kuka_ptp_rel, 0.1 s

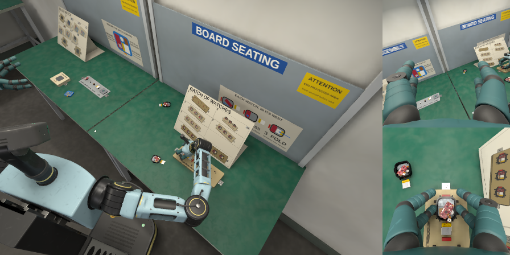R joints 27 76 -35 97 -72 64 -152, 478 -323 870, 22 55 -80, 93 -38 0, 36, tips 19 -26 131, 19 26 131, -19 27 131, -19 -27 131. L joints 24 51 50 118 -78 87 -115, 397 378 1295, 81 -58 -7, -58 -77 -28, 112, tips 19 66 131, 19 -66 131, -19 -66 131, -19 66 131. Torso joints 661. Base. Camera -76 -548 1891, 57 18 -81, 30 -95 0

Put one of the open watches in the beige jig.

R: PTP_REL {A1 -0.15, A2 -0.12, A3 -0.08, A4 -0.13, A5 -0.07, A6 -0.17, A7 -0.17}
R: GRIP(36.6)
R: SET_ring({ring_x 0.0, ring_y 1.9, ring_z -0.7})
